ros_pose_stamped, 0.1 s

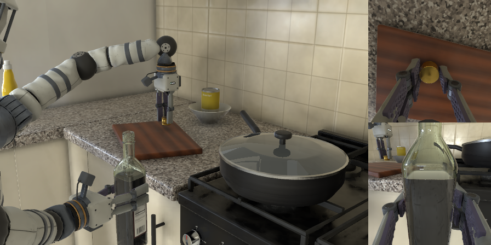R 404 54 7, 57 82 0, 82 -57 0, 61. L 425 507 61, 0 0 -100, 60 -80 0, 31. Camera 614 -857 449, -9 95 -28, 100 10 1
right_pose: {position: {x: 0.4038, y: 0.0536, z: 0.0069}, orientation: {x: -0.627, y: -0.329, z: -0.626, w: 0.327}}
right_gripper: {position: 0.0605}
left_pose: {position: {x: 0.4245, y: 0.5070, z: 0.0606}, orientation: {x: 0.949, y: 0.315, z: 0.000, w: 0.001}}
left_gripper: {position: 0.0307}

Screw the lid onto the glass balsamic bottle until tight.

right_pose: {position: {x: 0.4035, y: 0.0533, z: 0.0083}, orientation: {x: -0.626, y: -0.329, z: -0.626, w: 0.328}}
right_gripper: {position: 0.0505}
left_pose: {position: {x: 0.4231, y: 0.4700, z: 0.0912}, orientation: {x: 0.940, y: 0.341, z: 0.001, w: 0.001}}
left_gripper: {position: 0.0007}
